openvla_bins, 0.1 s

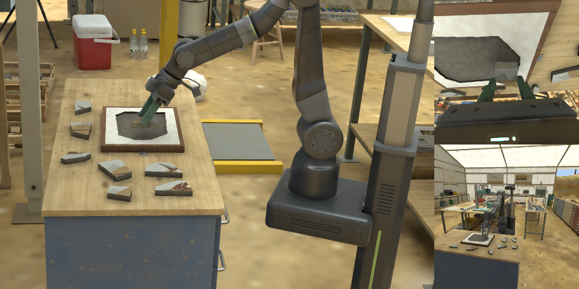R -210 -78 2075, -56 79 25, 19 41 -89, 45. Base. Camera 1770, 6 -91 -41

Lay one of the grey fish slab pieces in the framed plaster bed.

133 127 140 128 125 127 81 128 128 128
